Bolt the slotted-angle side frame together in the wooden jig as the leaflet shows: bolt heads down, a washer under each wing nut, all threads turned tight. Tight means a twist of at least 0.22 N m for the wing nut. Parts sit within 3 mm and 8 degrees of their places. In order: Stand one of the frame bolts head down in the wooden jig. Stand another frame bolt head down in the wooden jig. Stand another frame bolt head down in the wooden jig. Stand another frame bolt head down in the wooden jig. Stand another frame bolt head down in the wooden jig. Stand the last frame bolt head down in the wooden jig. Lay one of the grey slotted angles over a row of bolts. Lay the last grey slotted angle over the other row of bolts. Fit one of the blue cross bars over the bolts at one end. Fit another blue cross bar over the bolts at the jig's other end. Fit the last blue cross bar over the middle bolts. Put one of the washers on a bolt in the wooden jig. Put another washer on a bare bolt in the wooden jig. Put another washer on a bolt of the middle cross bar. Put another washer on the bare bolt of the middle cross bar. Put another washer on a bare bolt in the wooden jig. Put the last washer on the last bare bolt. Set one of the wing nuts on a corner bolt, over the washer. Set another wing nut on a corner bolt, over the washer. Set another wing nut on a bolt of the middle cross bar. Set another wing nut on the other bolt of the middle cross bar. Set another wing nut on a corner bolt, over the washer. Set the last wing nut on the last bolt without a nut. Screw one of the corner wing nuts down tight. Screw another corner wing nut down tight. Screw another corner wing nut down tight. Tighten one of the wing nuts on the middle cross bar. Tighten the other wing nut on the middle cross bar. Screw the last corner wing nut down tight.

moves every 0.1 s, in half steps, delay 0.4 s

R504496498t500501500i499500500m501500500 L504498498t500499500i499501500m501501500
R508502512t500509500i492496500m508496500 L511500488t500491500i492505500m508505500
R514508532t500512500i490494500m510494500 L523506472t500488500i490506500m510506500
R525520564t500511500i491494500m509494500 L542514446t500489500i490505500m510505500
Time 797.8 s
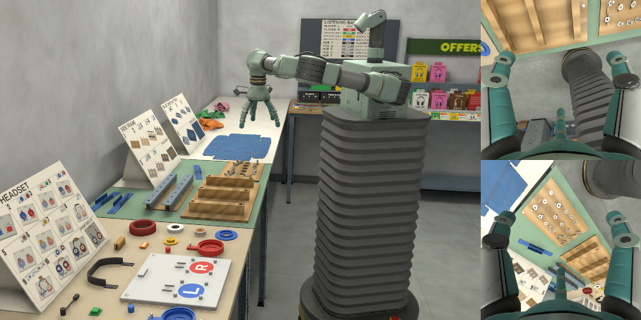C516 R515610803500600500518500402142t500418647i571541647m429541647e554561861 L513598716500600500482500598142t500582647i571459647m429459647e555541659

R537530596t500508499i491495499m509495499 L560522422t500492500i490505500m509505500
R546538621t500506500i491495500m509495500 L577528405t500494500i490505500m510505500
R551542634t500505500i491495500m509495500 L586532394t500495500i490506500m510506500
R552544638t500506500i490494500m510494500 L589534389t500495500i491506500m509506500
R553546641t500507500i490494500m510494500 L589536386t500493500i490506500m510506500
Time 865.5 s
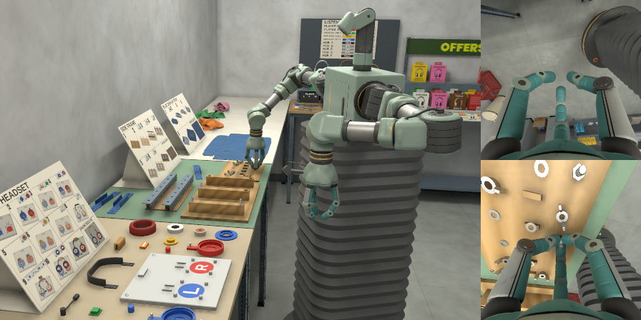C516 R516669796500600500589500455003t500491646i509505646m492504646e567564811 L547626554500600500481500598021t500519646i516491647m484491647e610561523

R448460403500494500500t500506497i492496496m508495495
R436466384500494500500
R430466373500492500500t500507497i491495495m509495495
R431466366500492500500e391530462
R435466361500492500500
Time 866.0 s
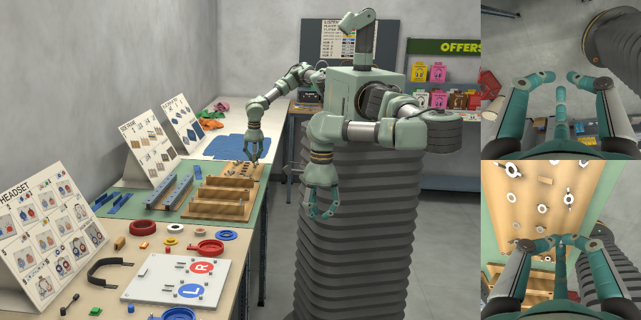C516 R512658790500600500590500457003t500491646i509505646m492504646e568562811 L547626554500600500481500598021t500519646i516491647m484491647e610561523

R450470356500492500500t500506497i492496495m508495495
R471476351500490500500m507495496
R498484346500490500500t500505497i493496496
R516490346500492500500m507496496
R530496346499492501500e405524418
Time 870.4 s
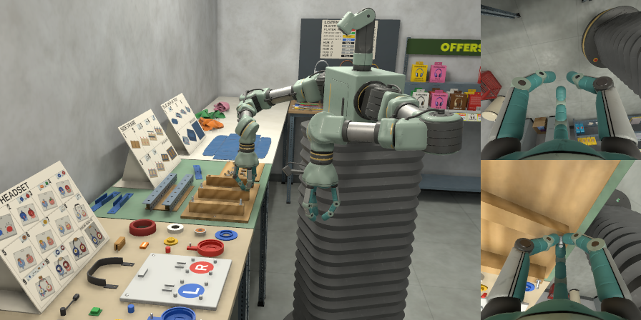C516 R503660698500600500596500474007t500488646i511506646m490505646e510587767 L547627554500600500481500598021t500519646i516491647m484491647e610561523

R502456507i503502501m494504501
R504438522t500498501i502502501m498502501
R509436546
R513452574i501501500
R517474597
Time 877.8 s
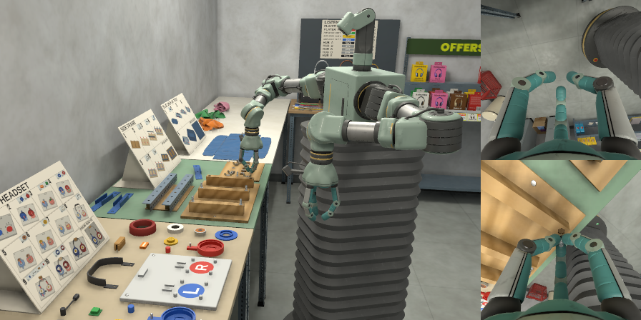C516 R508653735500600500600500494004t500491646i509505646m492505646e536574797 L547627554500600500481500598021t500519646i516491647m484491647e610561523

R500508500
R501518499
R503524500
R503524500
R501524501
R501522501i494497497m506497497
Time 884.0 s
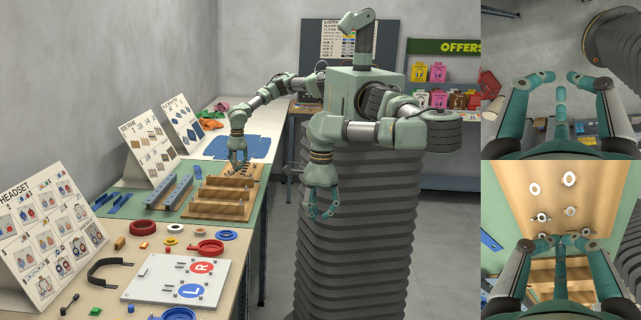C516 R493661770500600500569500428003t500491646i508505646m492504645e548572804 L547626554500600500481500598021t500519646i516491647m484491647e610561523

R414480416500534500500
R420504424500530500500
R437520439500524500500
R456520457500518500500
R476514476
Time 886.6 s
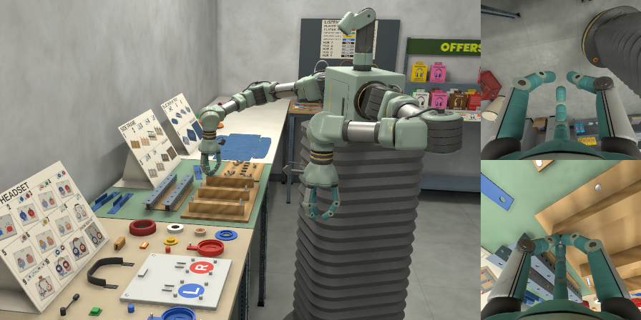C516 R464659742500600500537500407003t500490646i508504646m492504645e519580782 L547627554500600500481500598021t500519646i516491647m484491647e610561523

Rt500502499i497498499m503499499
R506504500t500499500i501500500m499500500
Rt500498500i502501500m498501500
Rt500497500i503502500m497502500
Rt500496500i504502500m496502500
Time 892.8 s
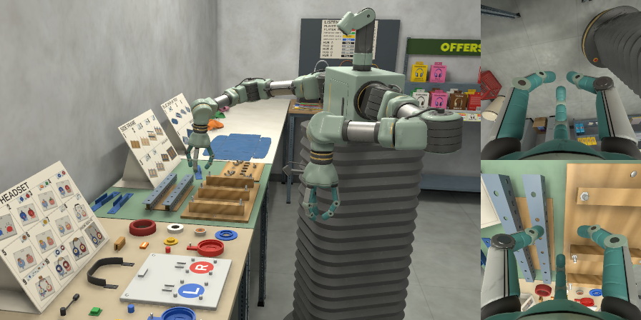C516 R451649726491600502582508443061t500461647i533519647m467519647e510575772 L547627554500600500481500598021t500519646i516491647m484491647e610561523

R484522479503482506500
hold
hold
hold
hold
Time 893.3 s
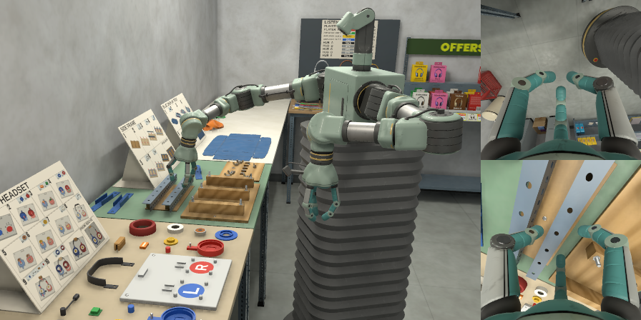C516 R438658709482598503597518483062t500461647i534519647m466519647e501580752 L547627554500600500481500598021t500519646i516491647m484491647e611561523

R501514501
R500528503
R500538503
R500534503499502501500
R502522504
hold
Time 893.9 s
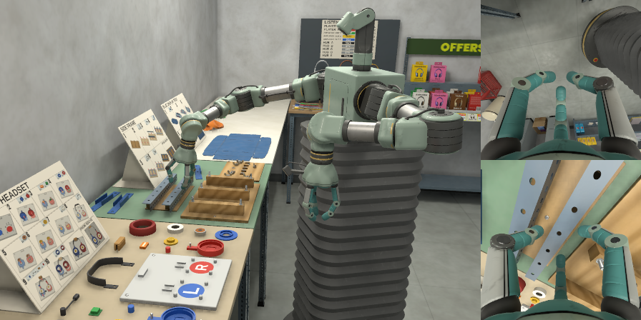C516 R437659709481598503597519485062t500461647i534519647m466519647e501581750 L547627554500600500481500598021t500519646i516491647m484491647e611561523

hold
Rt500505500i496498500m504498500
hold
R501498501t500505500i495498500m504498500
Rt500505500i496498500m504498500
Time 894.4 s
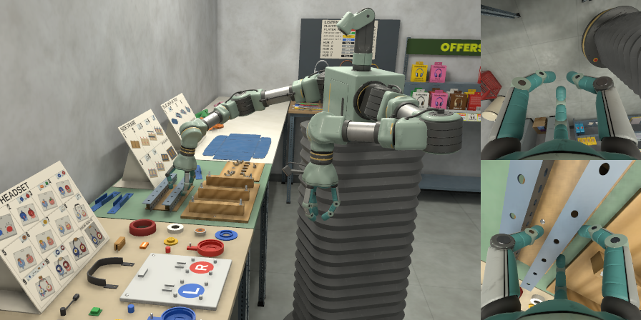C516 R437666709481598503597519484062t500461647i534519647m466519647e501585749 L547627554500600500481500598021t500519646i516491647m484491647e611561523

Rt500505500i496497500m504497500
Rt500505500i496497500m504497500
Rt500505500i496497500m505497500
Rt500500499i495497500m505497500
Rt500500499i495496499m505496499
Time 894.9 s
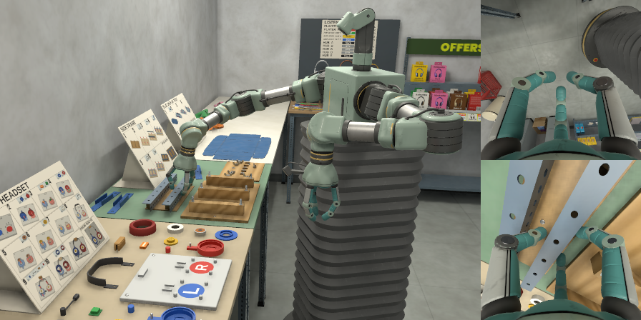C516 R437666709481598503597519484052t500467647i529517647m470518647e501585749 L547627554500600500481500598021t500519646i516491647m484491647e611561523

Ri495496499m505495499
Ri495496499m505496499
Rt500501500i495496500m505496500
Rt500501500
Ri495496500m505496500
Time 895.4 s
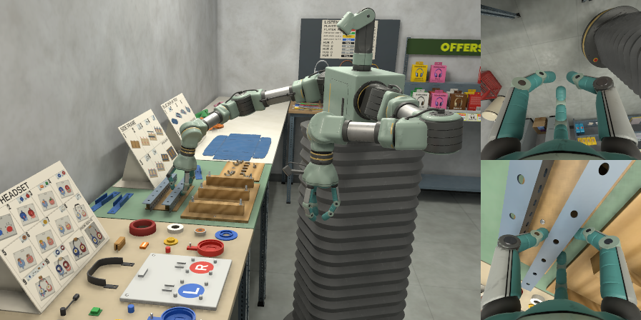C516 R437666709481598503597519484045t500469647i525516647m474516647e501585749 L547627554500600500481500598021t500519646i516491647m484491647e611561523

Ri494495499m506495499
Ri494495499m506495499
Ri493495499m507495499
Ri493495499m506494499
Ri493494498m507494498
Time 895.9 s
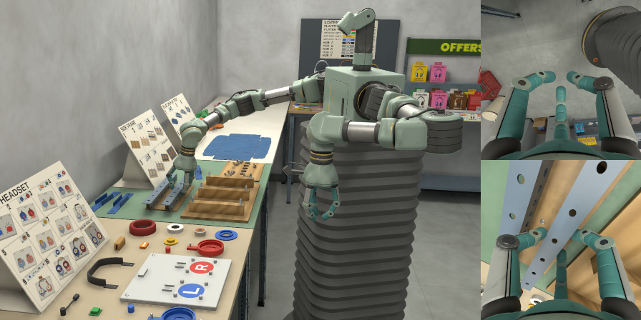C516 R437666709481598503597519484040t500467647i521514648m479514648e501585749 L547627554500600500481500598021t500519646i516491647m484491647e611561523

Ri493493498m507493498
Ri493493498m507493498
Rm507493498
Rt500503499i493493498m507493498
Rt500503499i493493498m507493498
Ri492492498m508492498
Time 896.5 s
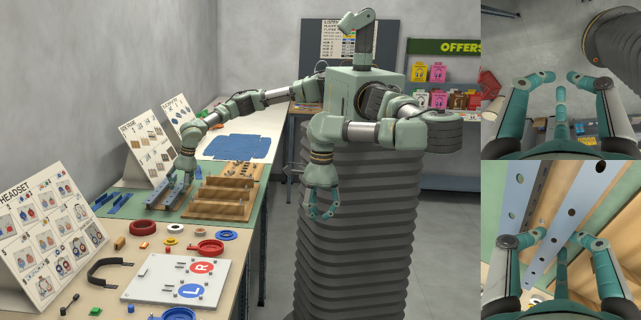C516 R437666709481598503597519484034t500466647i516512648m484512648e501585749 L548627554500600500481500598021t500519646i516491647m484491647e610561523

Rt500503499i492492498m508492498
Ri492491497m508492497
Ri495493497m505493497
Rt500509497i488489492m511489492
Rt500515496i482486488m517486488
Rt500518494i479483484m521483485
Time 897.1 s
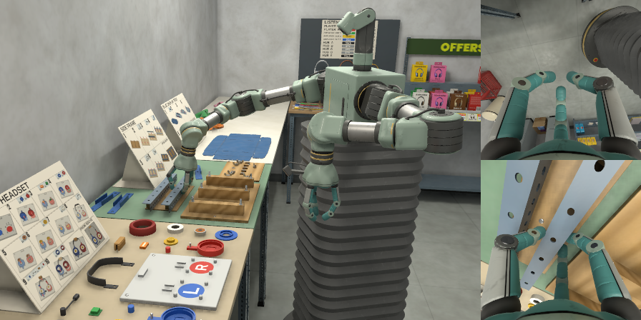C516 R438666709481598503597519484029t500464647i511511650m488511650e501585749 L548627554500600500481500598021t500519646i516491647m484491647e610561523

Ri482484486m518484487
R497494503
R500488503
R504482501
R504482501
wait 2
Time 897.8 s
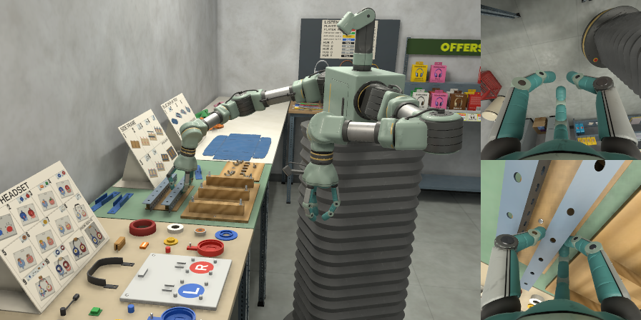C516 R438666709482598503597518484023t500465647i506510647m494510647e501585749 L547627554500600500481500598021t500519646i516491647m484491647e610561523

hold
hold
R501478501
R501458501
R506438500
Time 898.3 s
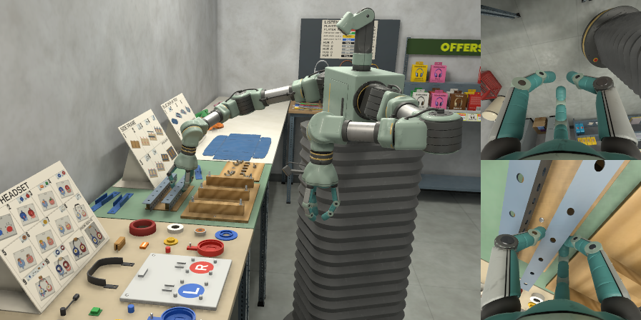C516 R438665709481598503597519484022t500465647i506509647m494509647e501584750 L547627554500600500481500598021t500519646i516491647m484491647e611561523

R511426500500500500500
R527416497e498446523
R545418495500500497500i484485487e503446530
R563434490e509454535
R577454490500500497500
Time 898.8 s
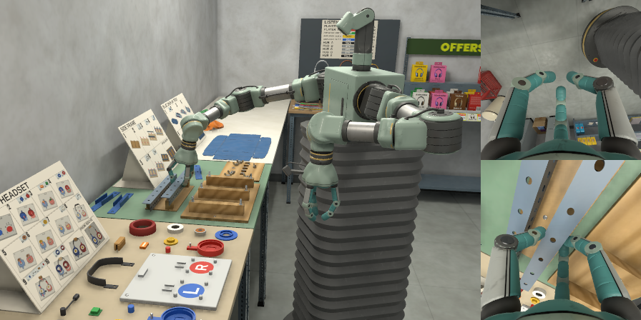C516 R438658709481598503597519484022t500465647i506509647m494509647e501581752 L547627554500600500481500598021t500519646i516491647m484491647e611561523

R593474488498500496500
R606486486500500494500
R617494482500500494500
R624496481500500494500
R628496479498500493500
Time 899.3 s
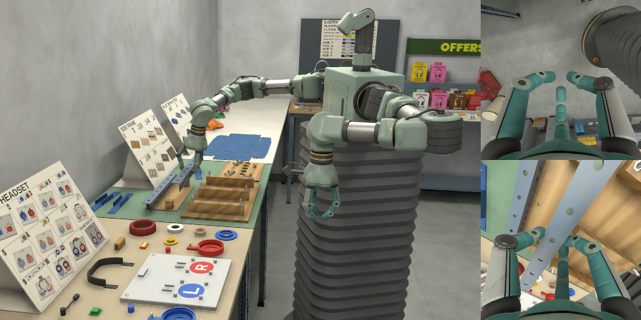C516 R450644707482598503597518484022t500465647i506509647m495509647e502571759 L547627554500600500481500598021t500519646i516491647m484491647e611561523

R628496482498500493500
R628496482
R625496482500500494500
R614496483500500494500
R596496485500500494500
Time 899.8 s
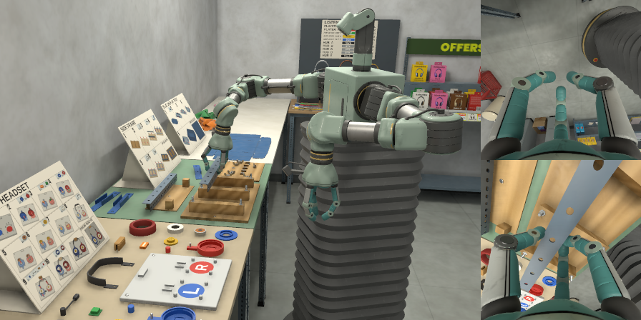C516 R476643703486599502598514484022t500465647i506509647m495509647e506570766 L547627554500600500481500598021t500519646i516491647m484491647e611561523

R573498488
R552498494500500497500
R532498497
R514498499
R504510501
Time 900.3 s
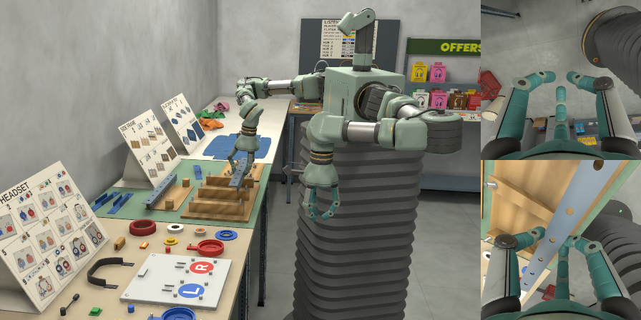C516 R501643699489599502598511483022t500465647i506509647m495509647e507573767 L547627554500600500481500598021t500519646i516491647m484491647e610561523

R501524501
R503540503
R503544503
R503542503
R501532501
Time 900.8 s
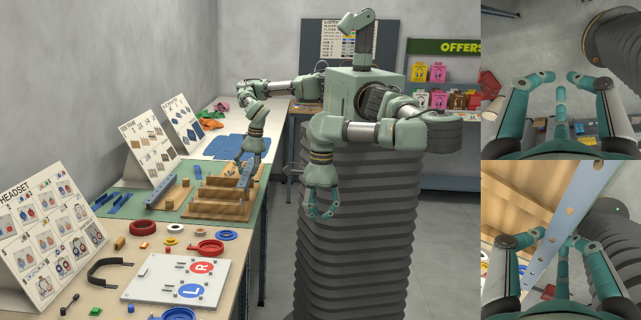C516 R507645698490600502598510483021t500465647i506508647m495509647e506575766 L547627554500600500481500598021t500519646i516491647m484491647e610561523

R501518501
hold
R501498501
hold
hold
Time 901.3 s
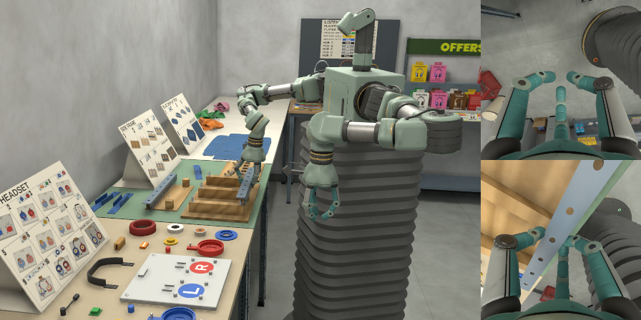C516 R507654698491600502598510484021t500465647i506508647m495509647e507581765 L547627554500600500481500598021t500519646i516491647m484491647e610561523

R501500501499500499500
R499508501499502499500
R499514501
R501514501
R503510503
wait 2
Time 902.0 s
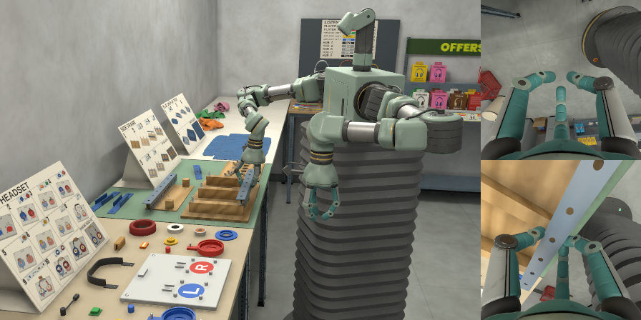C516 R507656698491600502598509483021t500465647i506508647m495509647e508582765 L547627554500600500481500598021t500519646i516491647m484491647e610561523

hold
R501496501
R501500501500500503500
R501502501
R504502501502500504500
R503502500
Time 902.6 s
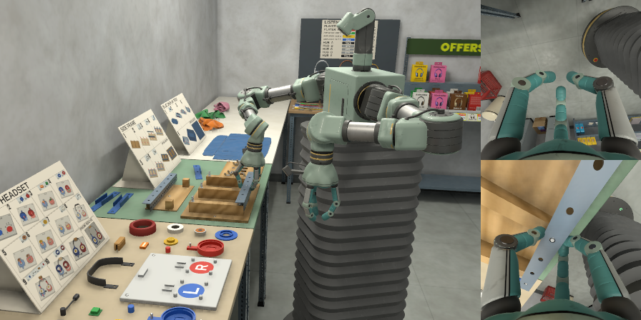C516 R506659698491600502598509483021t500465647i506508647m495509647e508584765 L547627554500600500481500598021t500519646i516491647m484491647e610561523

R504502501500500503500
R501502501500500503500
R503502503499500504500
R503502503500500506500e497498494
R503502503
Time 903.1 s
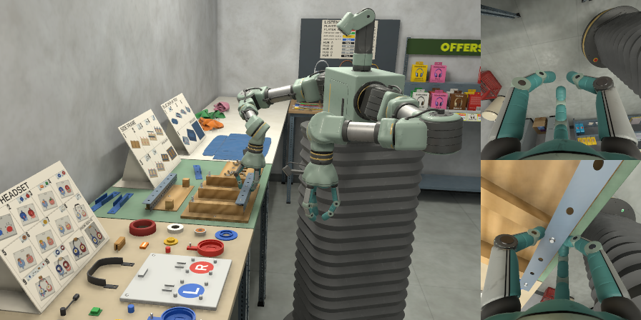C516 R506660698489599502598511483021t500465647i506508647m495509647e508585765 L547627554500600500481500598021t500519646i516491647m484491647e610561523

R501502501
R501506501500500503500t500514496i487489491m512489491
Rt500505499i496496497m504496497
Rt500499500i501500500m499500500
Rt500498500i502501500m498501500
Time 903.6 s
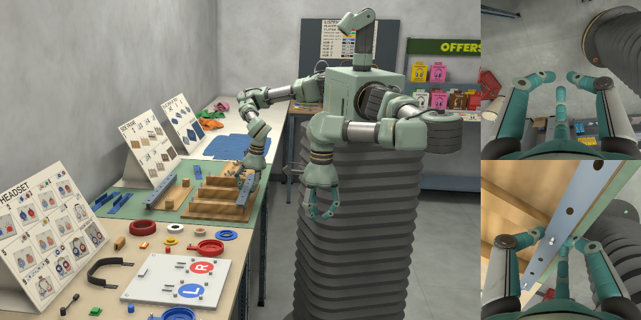C516 R506661698486599502597514483021t500465647i506508647m495509647e508585764 L547627554500600500481500598021t500519646i516491647m484491647e610561523

Rt500496500i503501499m497501499
Rt500495501i503501500m497501500
Rt500486501i518508500m481508500
Rt500480500i525510500m474510500
Rt500480499m478508500
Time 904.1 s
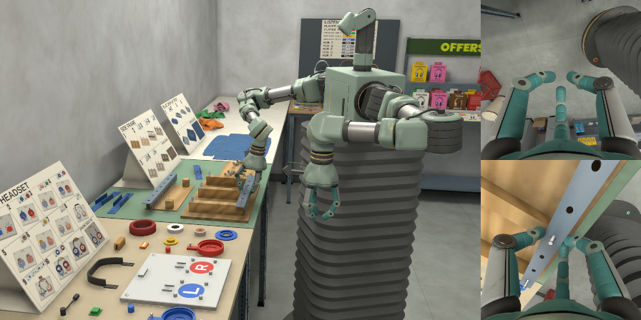C516 R506661698484599503597516482025t500464646i508510647m493510647e508585764 L548627554500600500481500598021t500519646i516491647m484491647e610561523

Rt500489499i513504500
Rt500502500i505501500
Rt500508501
Rt500510501
Rt500509500
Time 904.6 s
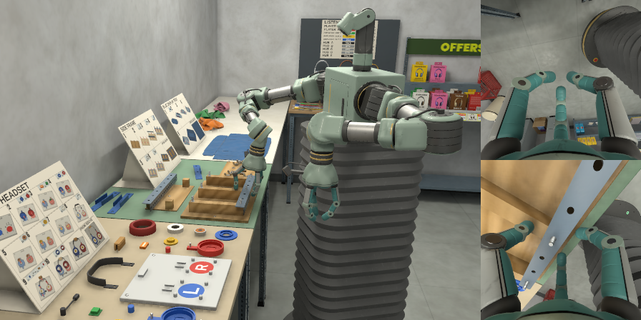C516 R506662698485599503597515483071t500443646i531519647m469519647e508586764 L547627554500600500481500598021t500519646i516491647m484491647e610561523

Rt500507500
Rt500506500
Rt500505500
hold
Rt500504499
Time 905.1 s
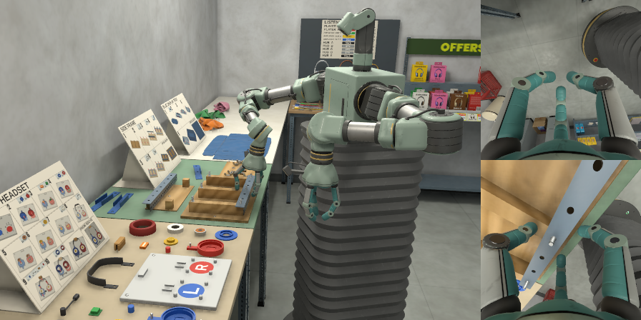C516 R506662698485599502597515483068t500452647i533519647m466520647e508586764 L547627554500600500481500598021t500519646i516491647m484491647e610561523

hold
hold
hold
hold
hold
Rt500501500
hold
hold
hold
Rt500500501
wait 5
R501498501
R501480501500500497500
R501456501500500494500t500499500
R499428501498500487500t500500499
R499412504496500480500t500503500
R499416501495500479500t500505500
